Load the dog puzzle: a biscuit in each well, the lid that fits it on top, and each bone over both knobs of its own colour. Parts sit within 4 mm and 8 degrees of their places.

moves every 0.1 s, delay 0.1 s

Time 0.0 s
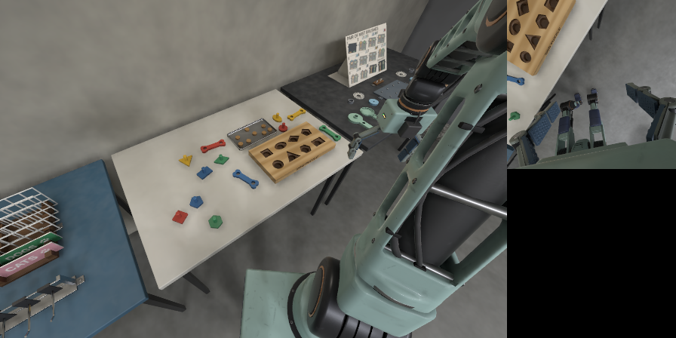C552 R592613351499600500600501493138e550501286

hold
B502499503
B506495509
B512489519
B519484528
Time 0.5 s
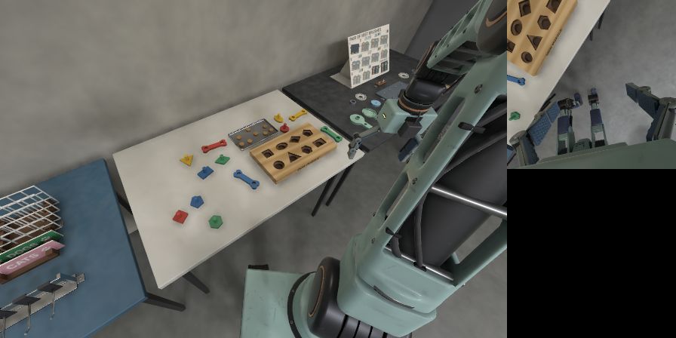C552 R592613351500600500600500493138e550501285

B525480537
B531476545
B535473552
B539470557
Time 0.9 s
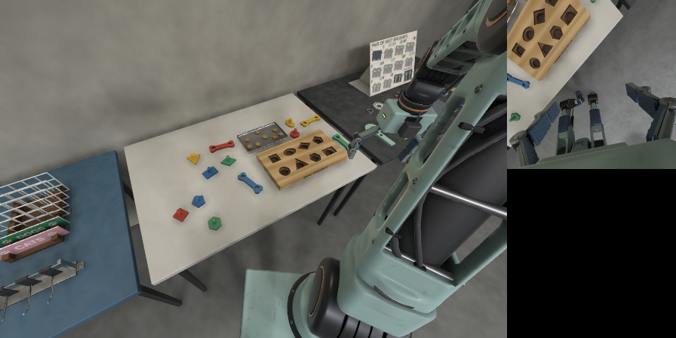C552 R592613351500600500600500493138e550501286

B542468561
B544467564
B545466565
B545466566
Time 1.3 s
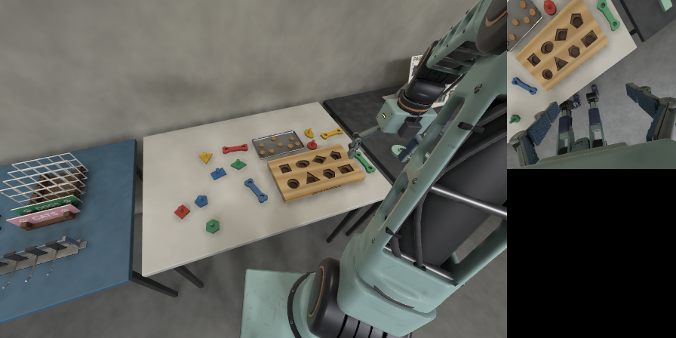C552 R592613351500600500600500493138e550501286

B544467565
B542468561
B540469558
B535473552
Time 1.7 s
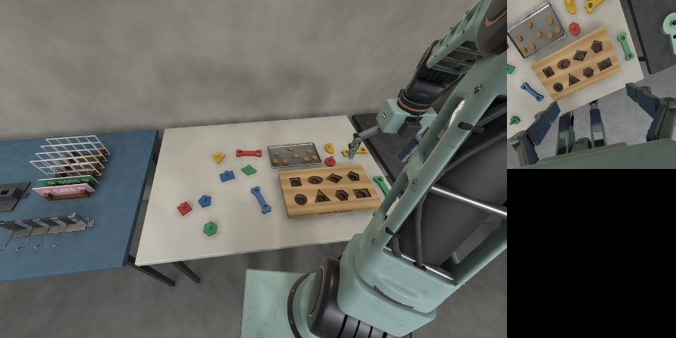C552 R592613351500600500600500493138e549501283

B531476546
B526480538
B520484530
B513489521
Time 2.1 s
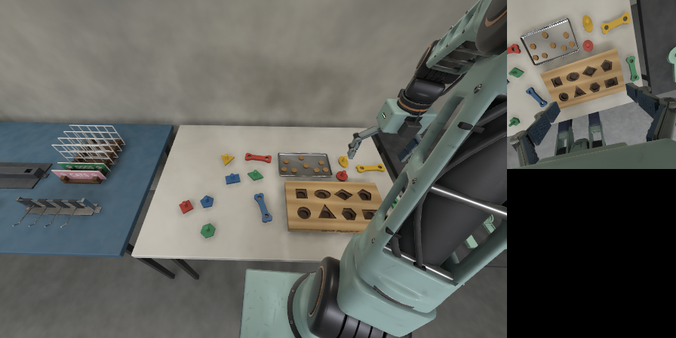C552 R591613351499600500600500493138e549501284

B507494512
hold
hold
hold
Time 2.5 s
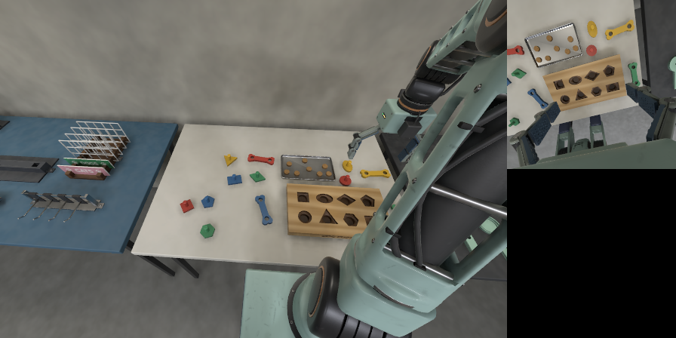C552 R592613351500600500600500493138e550501286

hold
hold
R498505507500500500460
R497511515500500500460
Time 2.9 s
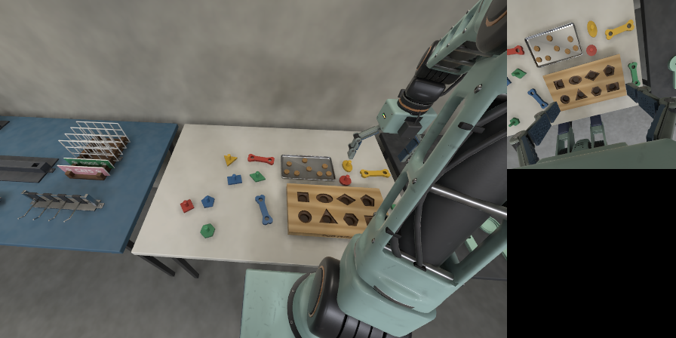C552 R591613352500600500600500493137e550502287

R495520526500500500460
R493526534500500500460
R492530539500500500460
R491533540500500499460
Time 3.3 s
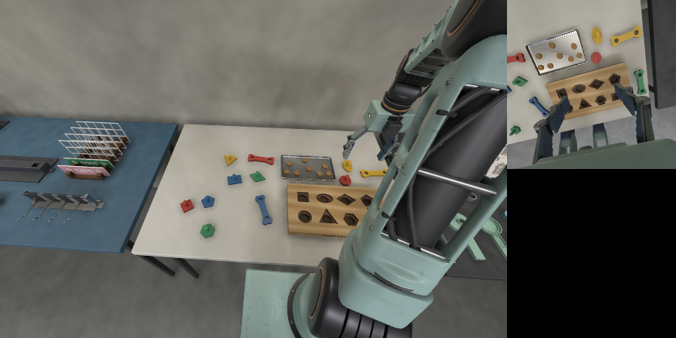C552 R589624365499600499600501493086e553508300

R492534538501500499460
R492534536501500500464
R493536535501500500500
R493538535
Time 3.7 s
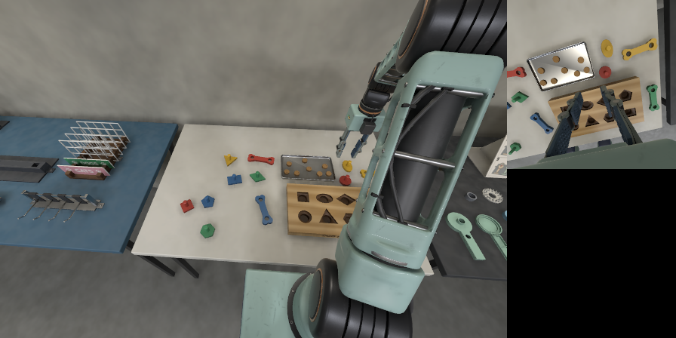C552 R586637379499600499600501493036e554517312

R493540533
R494541529
R495543525
R496543520
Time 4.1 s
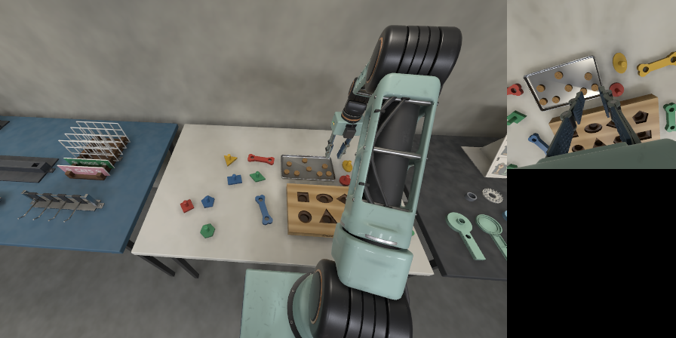C552 R583655393499600499600500493036e556532325

R498536513501499499500
R499526506
R500514502
hold
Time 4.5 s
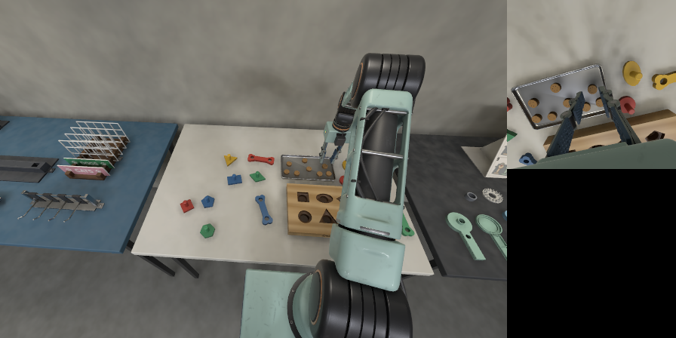C552 R582669397500600499600500494036e557544333

hold
hold
R501509499500500500497
R503517498
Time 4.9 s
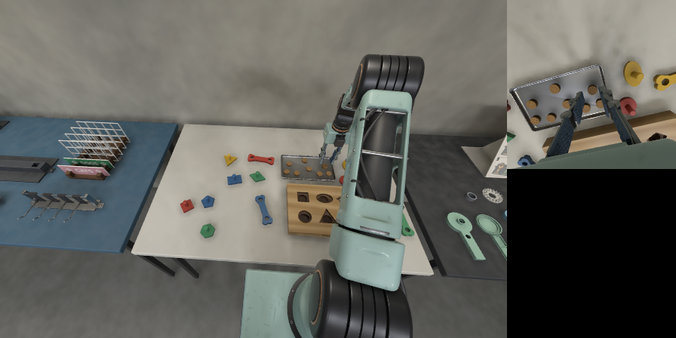C552 R582669398500600500600500494036e557545333

R502518499
R501512500
R499506500
hold
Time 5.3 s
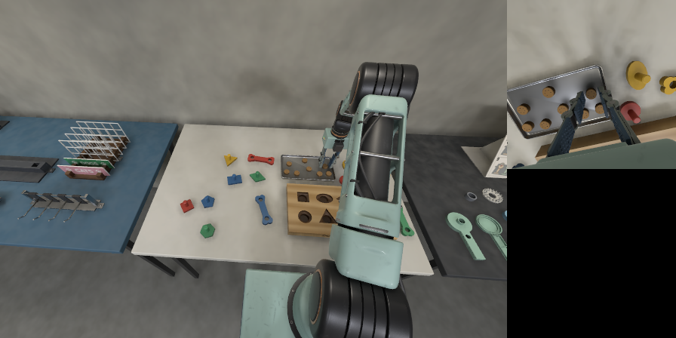C552 R583676397500600499600500493033e558549335

R500500500
R500500500500500500488
hold
hold
hold
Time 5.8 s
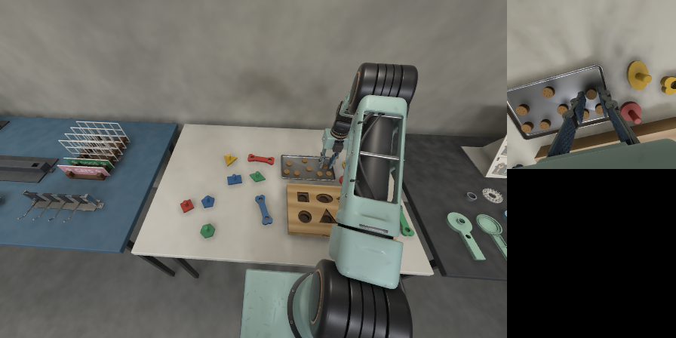C552 R583676397500600499600500494023e558549335

hold
hold
R501489499
R502477495
R508469481
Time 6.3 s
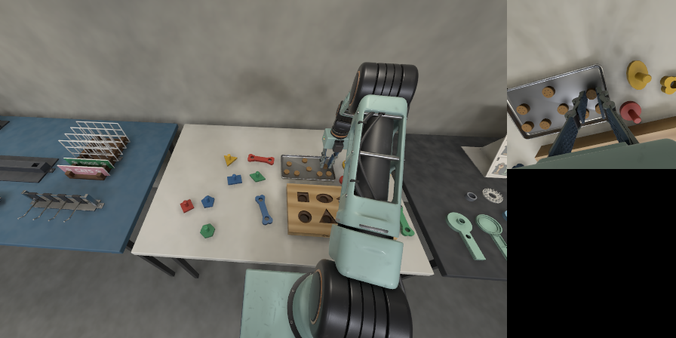C552 R583674397500600499600500494023e558548334

R514469466
R519475456
R521482451
R522488448
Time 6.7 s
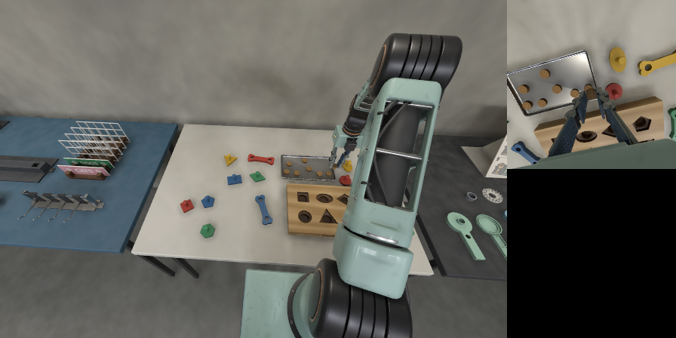C552 R588662384500600500600500494023e560533325

R522492448
R522495447
R522497448
R522500447
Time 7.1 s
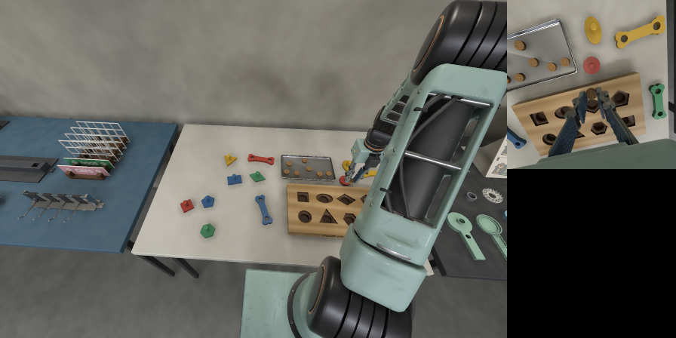C552 R599658359500600500600500494023e567520310

R522503447
R522508448
R520512451
R514515465
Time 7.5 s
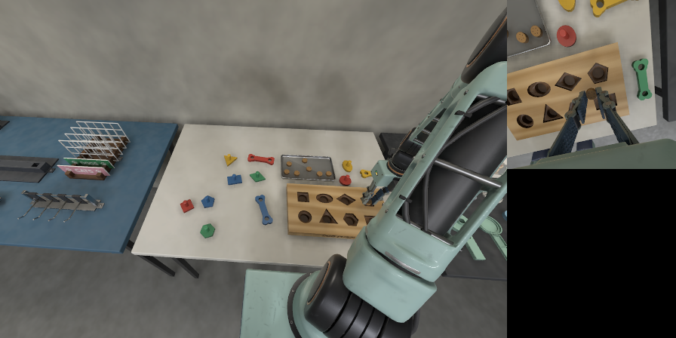C552 R607659339500600500600500494023e572517302

R509516478
R504511491
R501504497
hold
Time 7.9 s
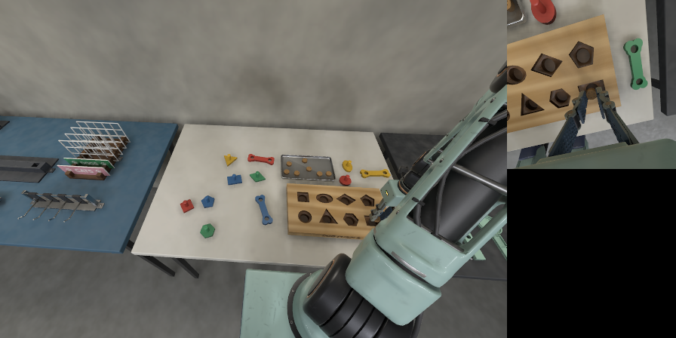C552 R611665328500600500600500494023e578519300

hold
R501506500
R502512499
R502512499
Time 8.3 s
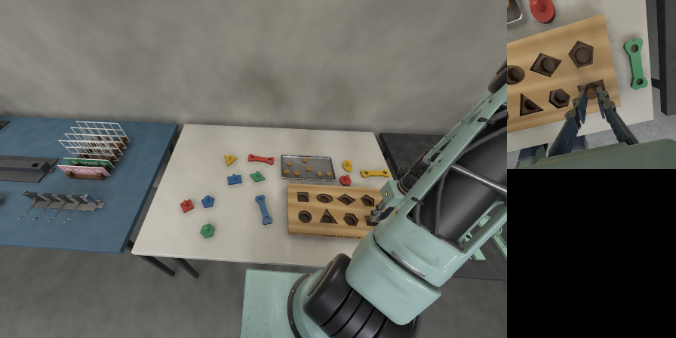C552 R612666328501600500600499494023e579520300

R501507500
R500503501
hold
hold
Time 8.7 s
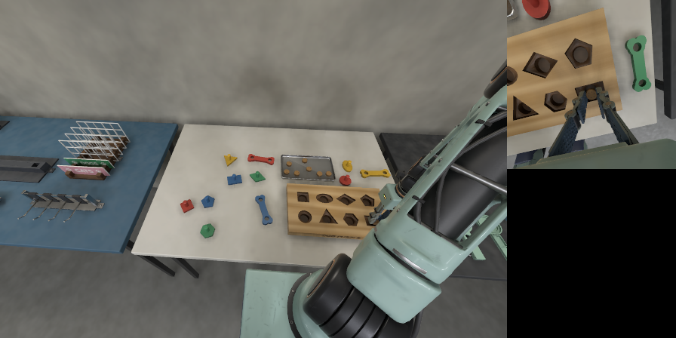C552 R612670328500600500600500494023e581522302

hold
R500500500500500500510
hold
hold
hold
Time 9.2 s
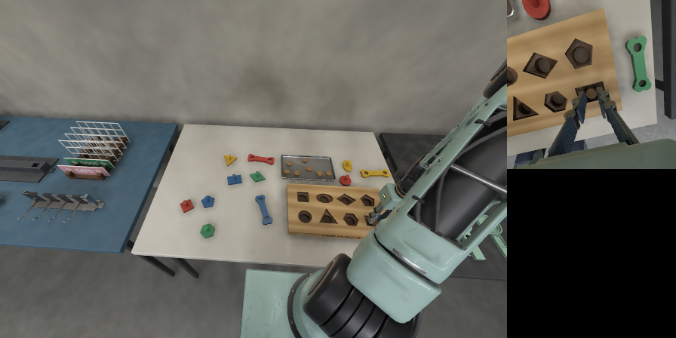C552 R612670328500600500600499494030e581522302

hold
hold
R497493503
R494486508
R485482520
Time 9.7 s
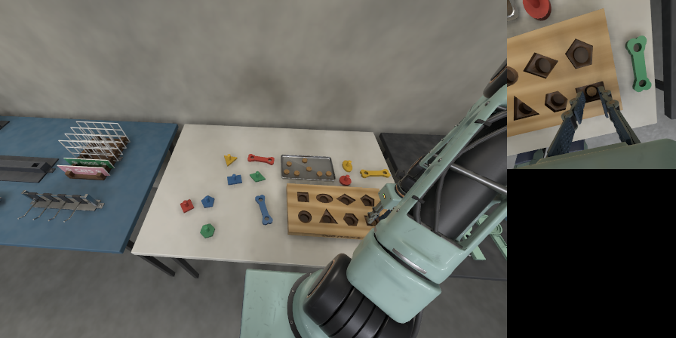C552 R611669328500600500600500494033e580521301

R477483532500500500503
R472487539
R470491540
R469494542
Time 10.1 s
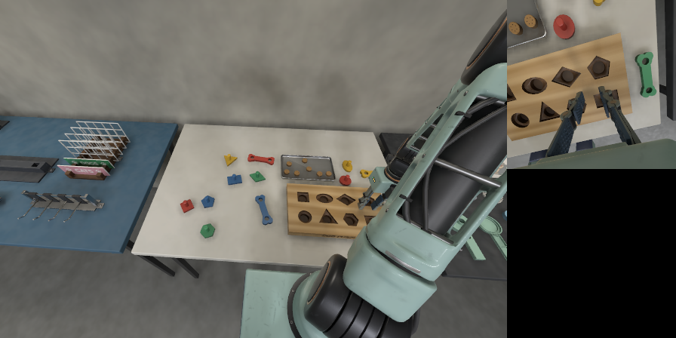C552 R601661342501600500600499494036e568518307

R469496542
R469498542
R469500542
R469502542
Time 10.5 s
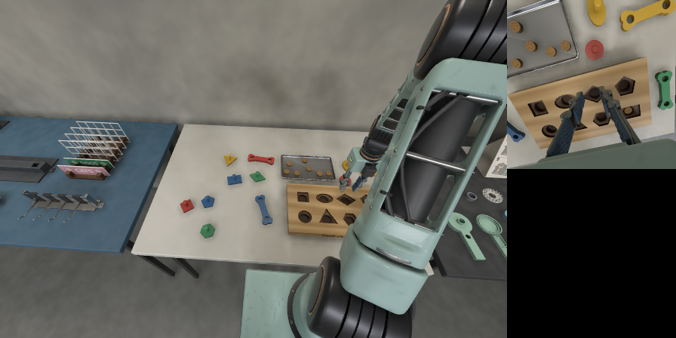C552 R588660361501600499600499494036e559522315

R470503541
R469504542
R469506542
R471510541
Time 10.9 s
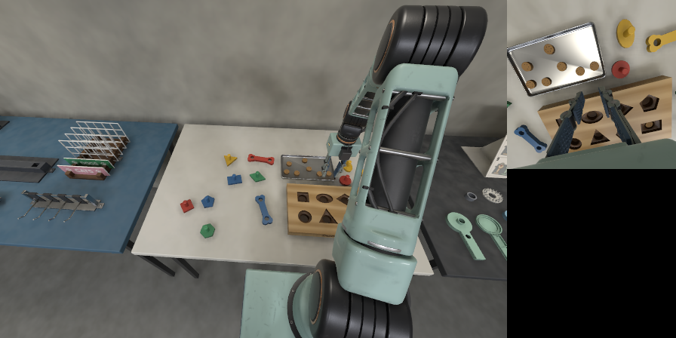C552 R576661376500600499600499494036e553526322

R473514538
R480517527
R488516515
R496510506
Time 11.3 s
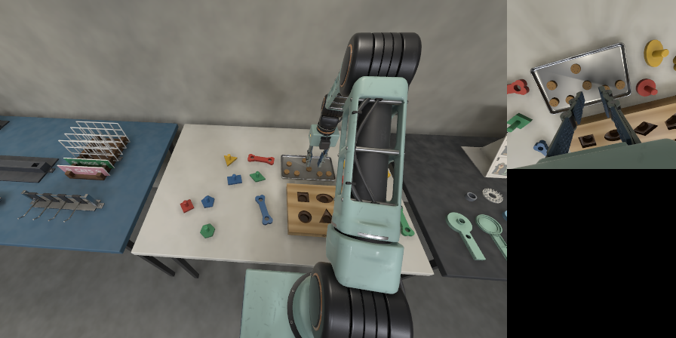C552 R565666391501600499600499494036e547536330

hold
R500500500
hold
R500501500501500500497
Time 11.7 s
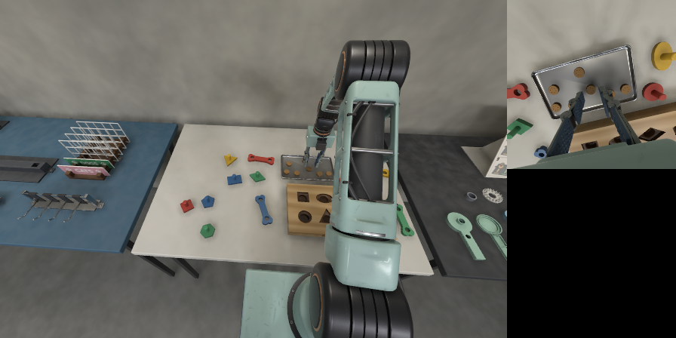C552 R564669393500600499600500493036e547539332

R500509500
R500516501
R500517501
R500512500
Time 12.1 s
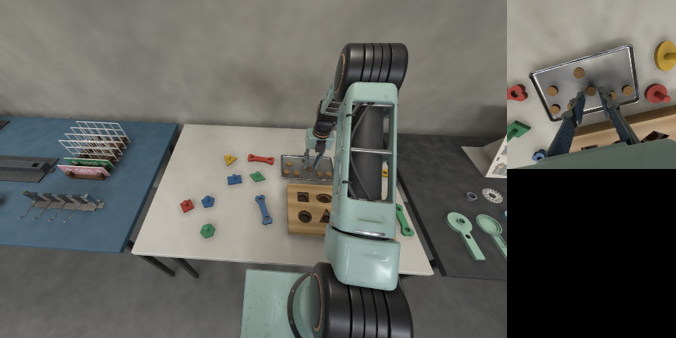C552 R564673393500600500600500493033e547541333

R500506500
hold
R500500500
R500499500500500500489
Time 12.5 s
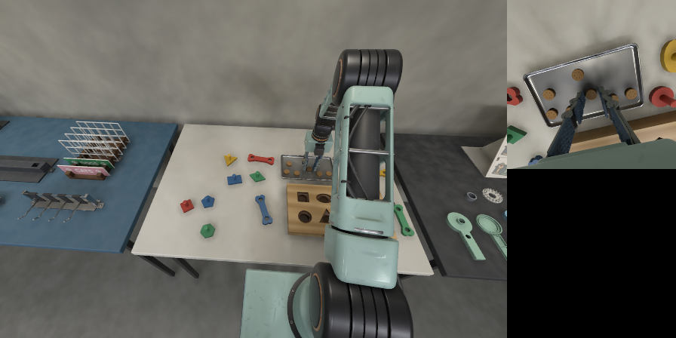C552 R564676393500600500600500493033e548543334

hold
R500500500
hold
hold
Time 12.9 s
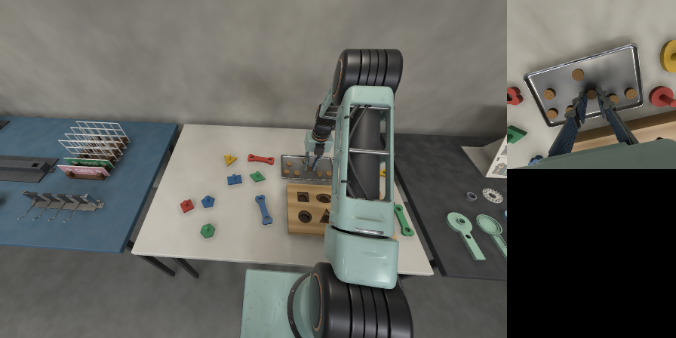C552 R564676393500600500600500493023e548543334

hold
R500490500
R502480498
R511472490e501479487
R523471480
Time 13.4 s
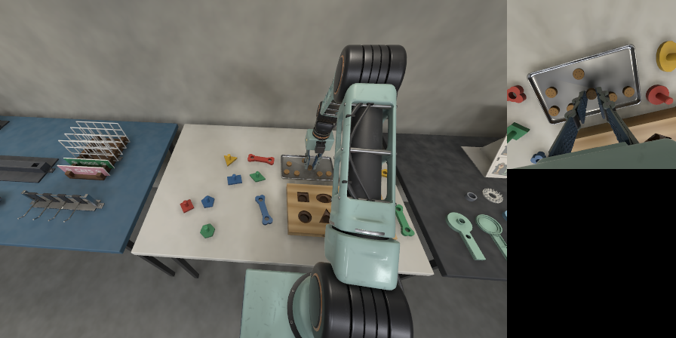C552 R564670393500600500600500494023e548537331

R532476472
R537484467
R539491466
R539493466
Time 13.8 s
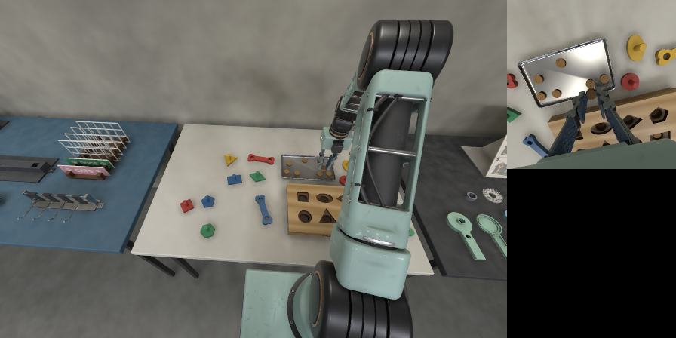C552 R578661380500600501600500494023e555528322

R539495465
R540497465
R539499466499500500500
R538502466
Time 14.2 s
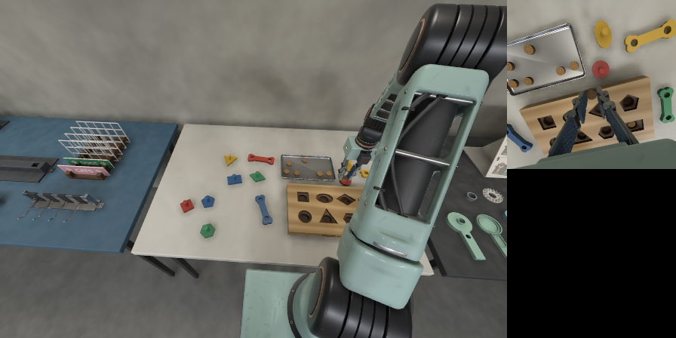C552 R593659367500600501600500494023e563524316

R538505466
R535509469
R526515476
R515519486
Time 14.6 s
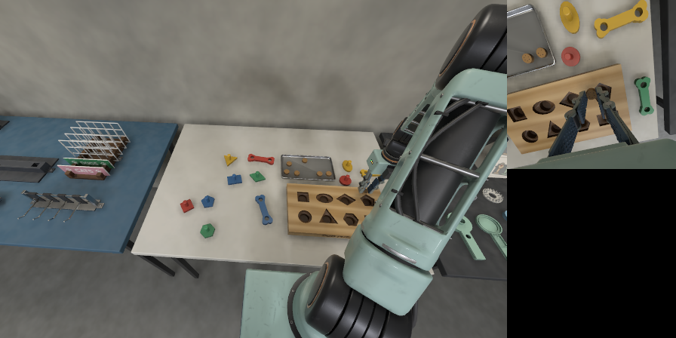C552 R609661353500600500600500494023e573524310

R506519494
R502516498
R500509500
R500503501
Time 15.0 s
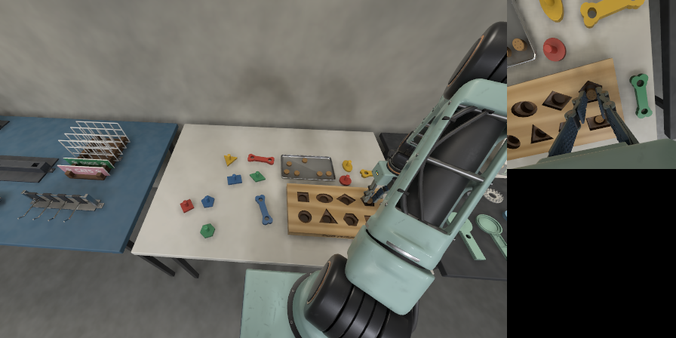C552 R613670349500600500600500494023e578529312

hold
hold
R500500500500500500510
hold
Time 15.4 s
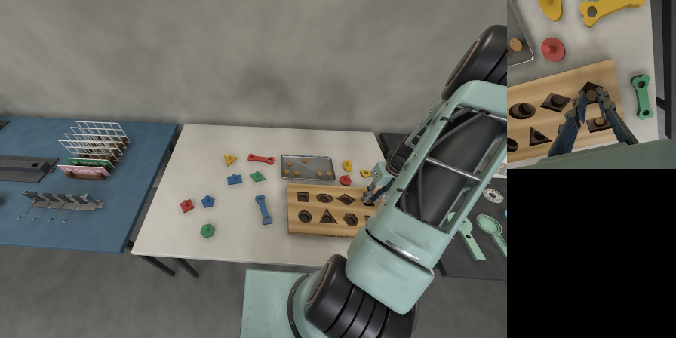C552 R613670349500600500600500494023e578529312

hold
hold
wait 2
R497491501
R492481504
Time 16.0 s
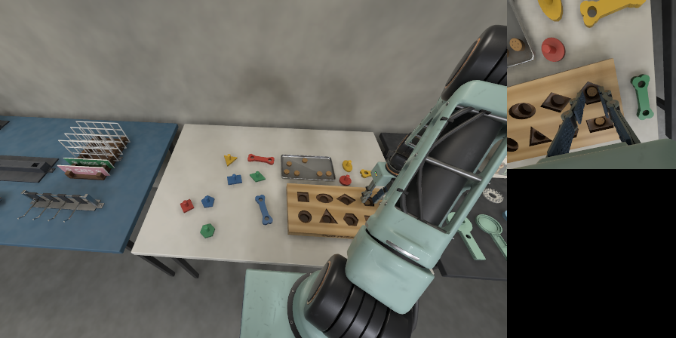C552 R613670349500600500600500494033e578529312

R479476513
R466477521500500500503
R456483526
R453489527
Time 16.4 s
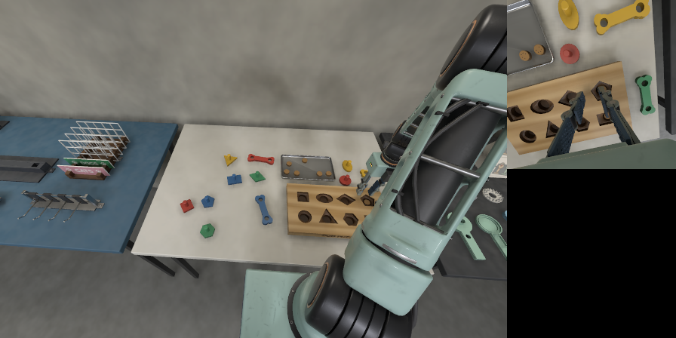C552 R605661354500600500600500493033e570523311

R452495528
R451498530
R452501528
R452503529
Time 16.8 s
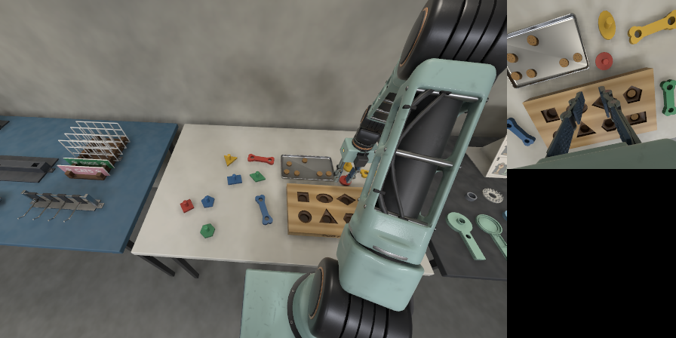C552 R584658366501600500600499494036e557521315

R452506529
R453510527
R453513528
R457517526
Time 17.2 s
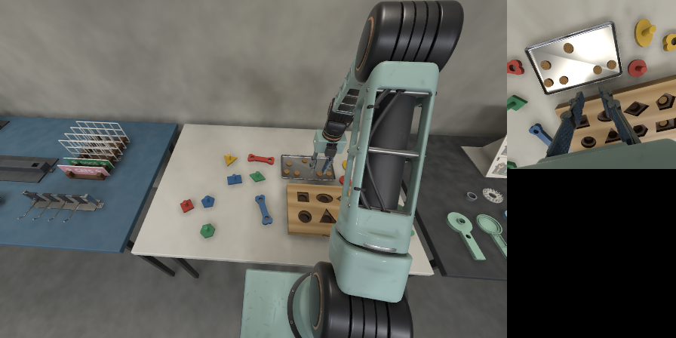C552 R561661380501600499600499494036e543527324

R469519518
R482518510
R493511505
hold
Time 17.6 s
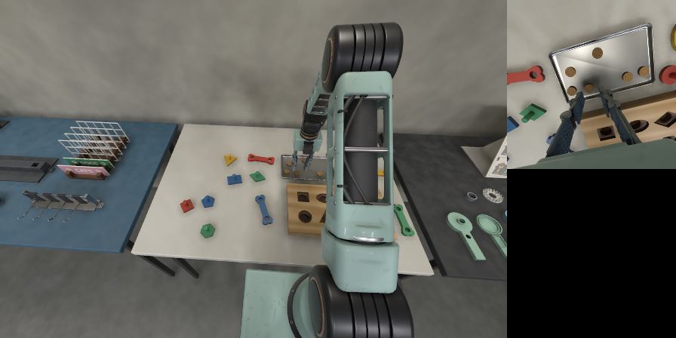C552 R549669387501600499600499493036e538534329

R500500500
hold
R500501500500500500497
R500509500
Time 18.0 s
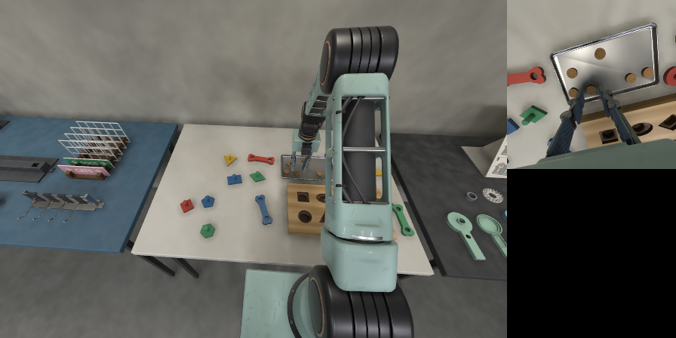C552 R549669387500600500600500493036e539534329

R499517500
R499517500
R500512500
hold
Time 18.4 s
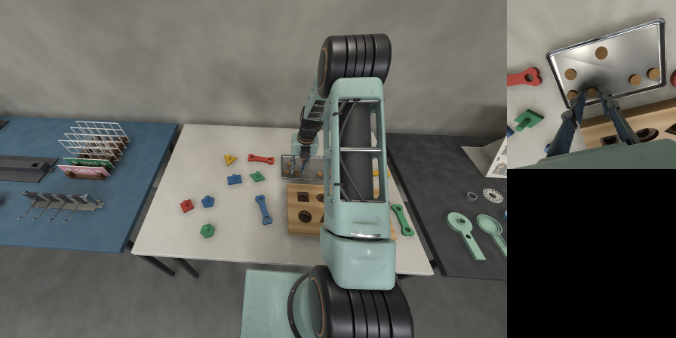C552 R548675387500600499600500493033e539538332

hold
R500500499500500500488
hold
hold
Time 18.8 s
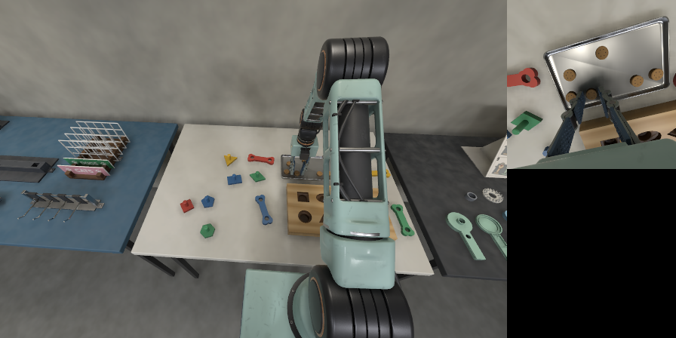C552 R549676387500600500600500493031e539538332

hold
hold
hold
R500490500
R503479497
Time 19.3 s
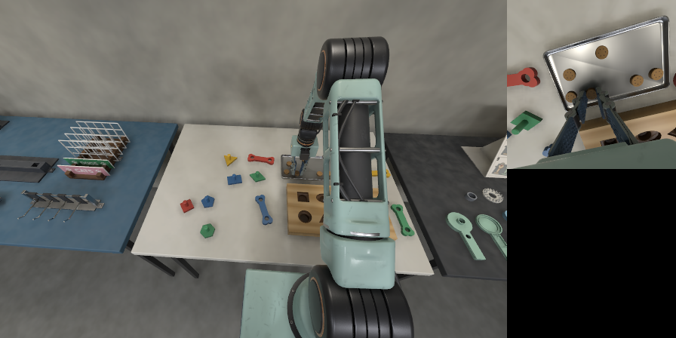C552 R549676387500600500600500493023e539538332

R511471485
R521469472
R527474463
R530481459
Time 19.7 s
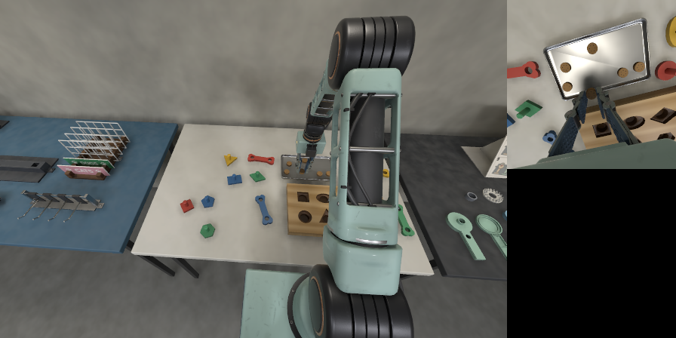C552 R555663379501600500600499493023e543524322

R531489457
R532492456
R532495455
R532497456
